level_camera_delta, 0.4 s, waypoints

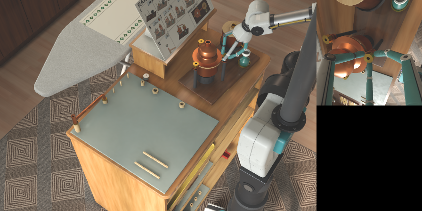R 242 1426 1278, -35 93 8, 49 25 -84, 24, tips 0 -19 199, 17 10 199, -14 9 200. Base. Camera 1615, -3 81 58, 100 4 0

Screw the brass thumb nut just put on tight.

R499500501458612510483t500506497i491495497m508492496 B500500500
